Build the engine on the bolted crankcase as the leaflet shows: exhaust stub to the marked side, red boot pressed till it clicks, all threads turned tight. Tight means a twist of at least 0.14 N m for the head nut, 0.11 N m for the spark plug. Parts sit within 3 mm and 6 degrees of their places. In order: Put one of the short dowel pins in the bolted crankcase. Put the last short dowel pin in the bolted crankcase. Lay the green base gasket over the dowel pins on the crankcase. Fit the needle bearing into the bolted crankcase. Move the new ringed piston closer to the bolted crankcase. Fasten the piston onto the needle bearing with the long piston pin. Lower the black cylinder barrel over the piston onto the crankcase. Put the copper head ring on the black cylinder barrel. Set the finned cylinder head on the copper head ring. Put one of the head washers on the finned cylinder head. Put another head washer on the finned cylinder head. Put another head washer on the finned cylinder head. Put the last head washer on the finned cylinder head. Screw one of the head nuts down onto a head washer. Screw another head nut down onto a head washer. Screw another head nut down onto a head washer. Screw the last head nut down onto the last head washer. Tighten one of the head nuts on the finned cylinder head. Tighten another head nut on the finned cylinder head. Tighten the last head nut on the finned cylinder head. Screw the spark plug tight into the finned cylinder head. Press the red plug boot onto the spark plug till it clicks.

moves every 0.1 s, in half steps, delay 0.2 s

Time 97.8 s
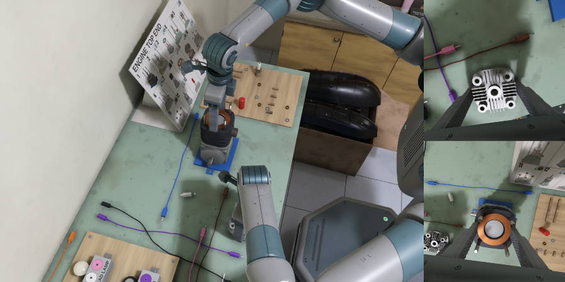C555 R504735435499600501528500596074e568662493 L525778369500600500546500589094e538693287

hold
R501492501
R503476503
R504452504 L501494501
R507420507 L501480504
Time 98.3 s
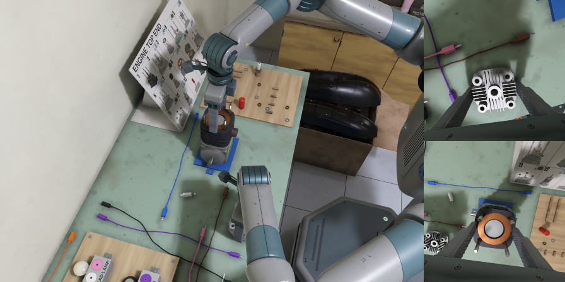C555 R504735435499600501528500596083e568662493 L525778369500600500546500589094e538693287

R514404517 L499456510
R526408534 L496422524501498501500
R538432555500500500492 L493392538500496503500
R553468580 L488372555499494501500e478432548
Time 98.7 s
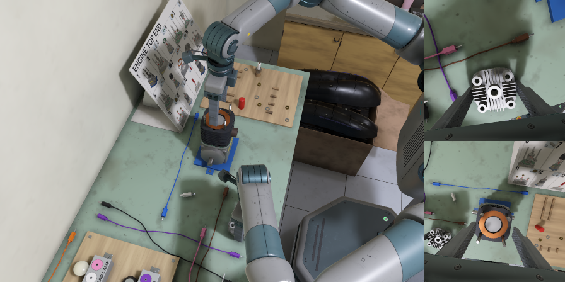C555 R505723437499600501528500596083e571655494 L525775370500600500545500589094e537690288

R564506600501500499477 L482360567500492500500
R573540614 L478358576500490500500
R577566616499500499492 L478358582500490500500
R577584613499500499500 L475364588500490500500e476426589
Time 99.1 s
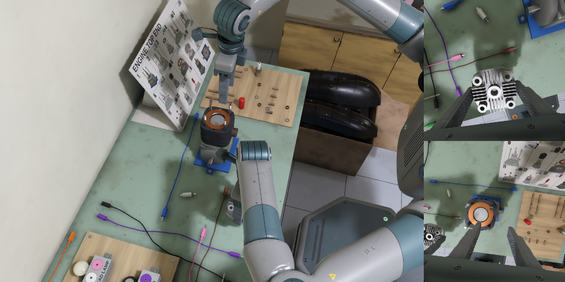C555 R513718449499600501528500596058e579653509 L522755378500600500542500591094e534679296

R573596609499500499483 L474368595500490500500e478426599
R570604606 L471376603500492500500e481430610
R567610600500500497492e561558586 L468386612500492500500e482436620
R564614594 L465400620500490503500e487444630
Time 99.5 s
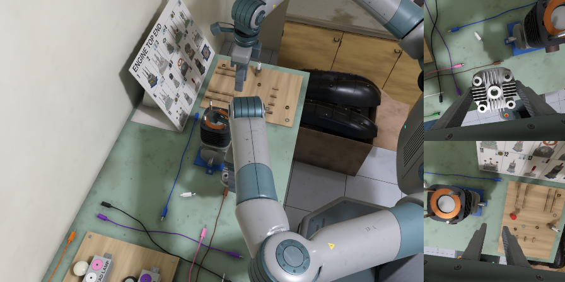C555 R525732468499600500528500596033e590661528 L518733393501600500537500593094e530667311

R561618589 L462416629500490503500e489454641
R557624585 L460442637500490503500e494470646
R551622576 L461470636501492501500e495488647
R541616561 L464504622501494501500e496508632
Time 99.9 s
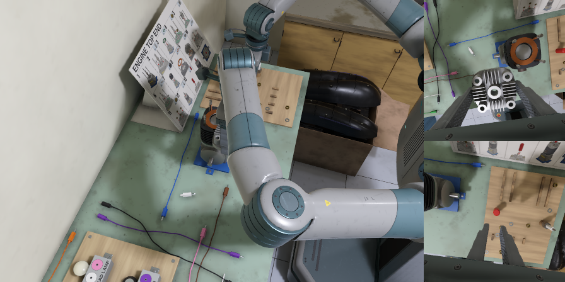C555 R535751484500600500528500596025e600671540 L511717413500600500532500595094e528658333

R531598542 L471526595501496501500e498520602
R520574523 L481536562
R511548511 L489530531
R506524503 L496520510
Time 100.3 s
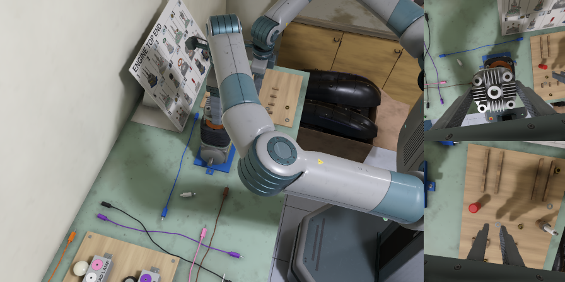C555 R541770494500600500528500596025e605681546 L506717433501600499528500596094e528659352

hold
L501500499
hold
hold
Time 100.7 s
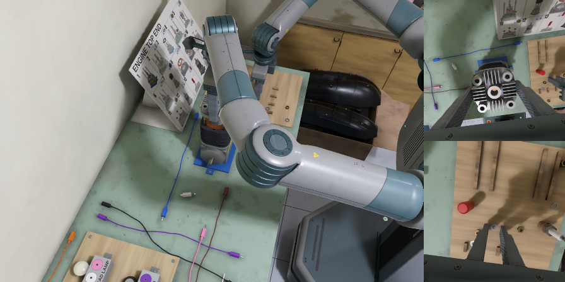C555 R542775495500600500528500596025e606683547 L505721436500600500528500596094e528661354

hold
hold
R501496496
R499496493 L501496493
hold
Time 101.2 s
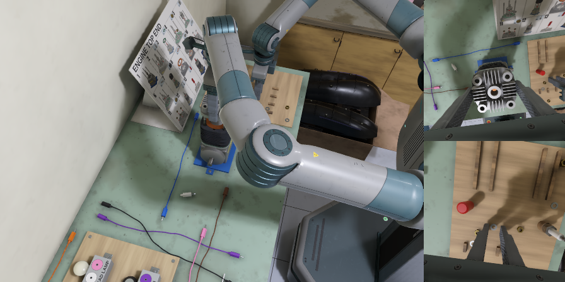C555 R542775495500600500528500596025e606683547 L504721436500600500528500596094e528661354

hold
L503496494
R503498497
hold
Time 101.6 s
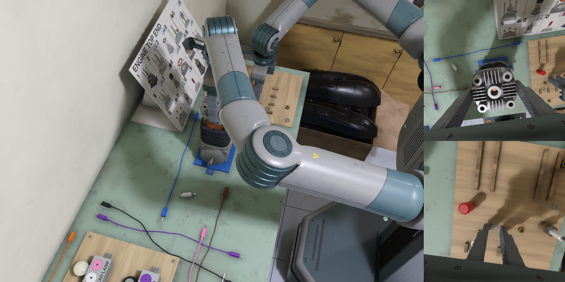C555 R542775495500600500528500596025e605683546 L504721435500600500528500596094e528661353

hold
R501506499500500500495 L501502499
R503514500 L501506499
R503516500 L501512499
L501514496
